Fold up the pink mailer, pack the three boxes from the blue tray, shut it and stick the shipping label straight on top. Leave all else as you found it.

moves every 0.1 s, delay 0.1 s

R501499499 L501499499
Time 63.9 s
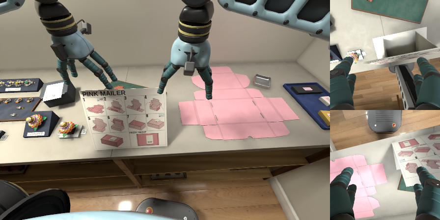C552 R517562322500600500401500516112t519434631i519566631m481566631r481434631e583520286 L447564334500600500599500484112t519566631i519434631m481434631r481566631e393522281 E509551

R501497499 L501496499
R501490499e500491500 L501490498e501491501
R501483498e500484500 L501483498e500483501
R501480498e500480501 L501480498e500479501
R501485498e500485501 L501485498e501484501
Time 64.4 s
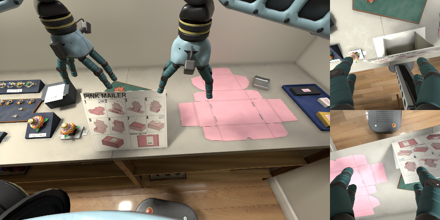C552 R517561322500600500401500516112t519434631i519566631m481566631r481434631e583520286 L447563334500600500599500484112t519566631i519434631m481434631r481566631e393522281 E509551

hold
hold
hold
hold
hold
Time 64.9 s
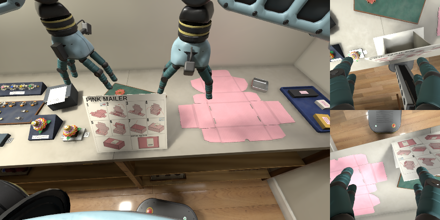C552 R517562322500600500401500516112t519434631i519566631m481566631r481434631e583520286 L447564334500600500599500484112t519566631i519434631m481434631r481566631e393522281 E509551

hold
B501496501
B503488504
B506478507
B509468510
B511460513
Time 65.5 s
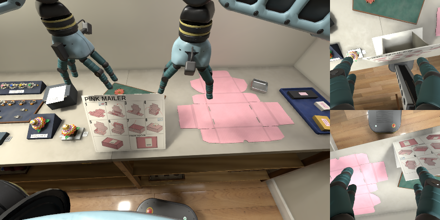C552 R518562323501600500401501516112t519434631i519566631m481566631r481434631e587520287 L448564334501600500599499484112t519566631i519434631m481434631r481566631e397522281 E509551

B513453515
B514446517
B516441519
B517438520
B518436521
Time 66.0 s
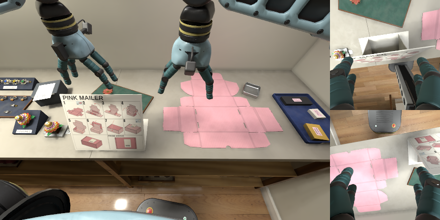C552 R517562323500600500401500516112t519434631i519566631m481566631r481434631e587520287 L447564334500600500599500484112t519566631i519434631m481434631r481566631e397522281 E509551

B518435521
B518435521
B517437520
B517441519
B515446518
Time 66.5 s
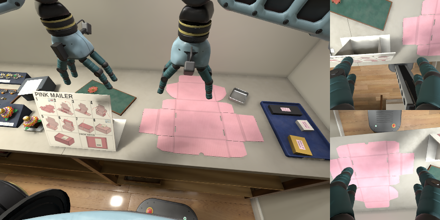C552 R517562323500600500401500516112t519434631i519566631m481566631r481434631e582520286 L446563334500600500599500484112t519566631i519434631m481434631r481566631e393522281 E509551

R499500499 B513451516
B511458513
B509467511
B507476508
B504484505
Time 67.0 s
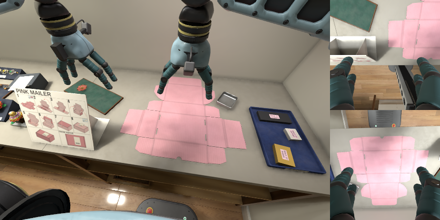C552 R517562322500600500401500516112t519434631i519566631m481566631r481434631e583520286 L446563334500600500599500484112t519566631i519434631m481434631r481566631e393522281 E509551

hold
hold
hold
hold
hold
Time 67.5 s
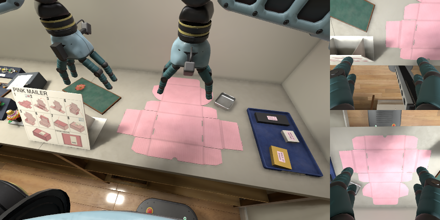C552 R517562322500600500401500516112t519434631i519566631m481566631r481434631e584520286 L447564334500600500599500484112t519566631i519434631m481434631r481566631e394523281 E509551

hold
L502499499
hold
hold
hold
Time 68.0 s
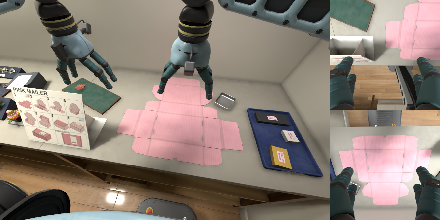C552 R517562322500600500401500516112t519434631i519566631m481566631r481434631e583520286 L446564334500600500599500484112t519566631i519434631m481434631r481566631e393522281 E509551

hold
hold
E494505
E478517
E463528
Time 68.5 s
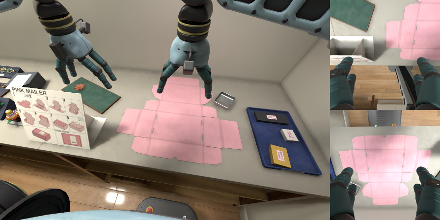C553 R514561323500600500401500513112t519434631i519566631m481566631r481434631e582519289 L444563333500600500599500487112t519566631i519434631m481434631r481566631e392522278 E508552

E462528
hold
hold
hold
hold
